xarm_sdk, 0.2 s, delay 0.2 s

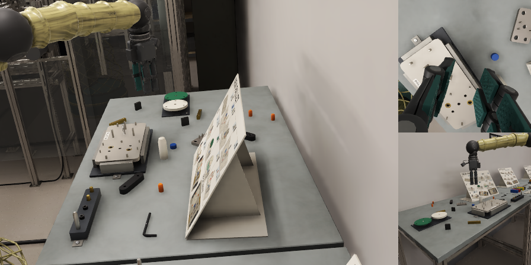R 742 -331 208, 0 1 -100, 19 -98 -1, 38. Base. Camera 226 -1653 672, 42 80 -42, 86 -50 -8
arm.set_servo_cartesian([742.0, -330.9, 207.8, -179.5, 0.0, 11.2])
arm.set_gripper_position(286)
base.move(0.0, 0.0, 0.0)

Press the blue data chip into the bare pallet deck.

arm.set_servo_cartesian([783.3, -384.5, 111.9, -180.2, -0.3, 17.3])
base.move(-0.1, 0.0, 0.0)
